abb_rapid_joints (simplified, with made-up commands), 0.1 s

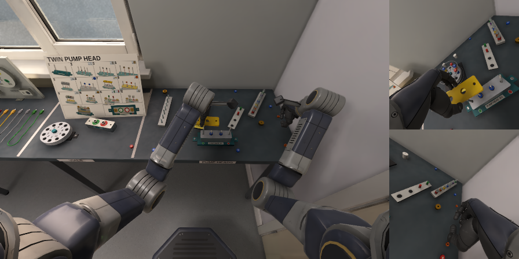R joints 8 35 20 92 -3 -91 -14, 547 -363 124, -2 1 -100, 97 -24 -2, 4, tips 18 33 106, 18 61 108, 7 43 74, -10 40 66, -21 39 60. L joints -24 42 -11 82 -11 -91 27, 556 -32 134, -1 1 -100, -100 7 1, 40, tips 15 -19 124, 24 -74 125, 7 -74 125, -10 -43 56, -22 -42 51. Torso joints 581. Base. Head 0 52. Camera 109 -1 636, 61 0 -79, 0 -100 0
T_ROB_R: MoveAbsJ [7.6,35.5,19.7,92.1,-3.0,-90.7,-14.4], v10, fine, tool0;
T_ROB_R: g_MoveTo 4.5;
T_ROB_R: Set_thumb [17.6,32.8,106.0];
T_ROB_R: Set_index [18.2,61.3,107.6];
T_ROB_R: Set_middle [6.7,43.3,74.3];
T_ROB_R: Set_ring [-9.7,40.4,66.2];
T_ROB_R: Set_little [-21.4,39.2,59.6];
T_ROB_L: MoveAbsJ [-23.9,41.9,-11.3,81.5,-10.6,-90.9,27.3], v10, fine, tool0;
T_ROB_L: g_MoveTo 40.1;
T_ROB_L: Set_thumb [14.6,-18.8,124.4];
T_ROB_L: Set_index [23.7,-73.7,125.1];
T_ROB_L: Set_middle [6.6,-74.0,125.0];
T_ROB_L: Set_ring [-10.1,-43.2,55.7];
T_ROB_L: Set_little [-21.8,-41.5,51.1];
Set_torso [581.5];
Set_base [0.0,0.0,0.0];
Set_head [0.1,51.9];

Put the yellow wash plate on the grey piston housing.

T_ROB_R: g_MoveTo 4.9;
T_ROB_R: Set_thumb [17.2,33.1,105.9];
T_ROB_R: Set_index [17.6,60.8,106.9];
T_ROB_R: Set_middle [6.7,43.4,74.5];
T_ROB_R: Set_ring [-9.8,40.4,66.4];
T_ROB_R: Set_little [-21.3,39.5,59.3];
T_ROB_L: MoveAbsJ [-29.7,45.8,-12.6,75.8,-13.4,-91.8,34.9], v400, fine, tool0;
T_ROB_L: g_MoveTo 25.6;
T_ROB_L: Set_thumb [15.1,-27.3,123.3];
T_ROB_L: Set_index [23.3,-69.0,124.4];
T_ROB_L: Set_middle [6.3,-70.7,124.3];
T_ROB_L: Set_ring [-10.2,-43.5,55.5];
T_ROB_L: Set_little [-21.1,-40.7,52.0];
Set_base [-0.1,0.0,0.0];
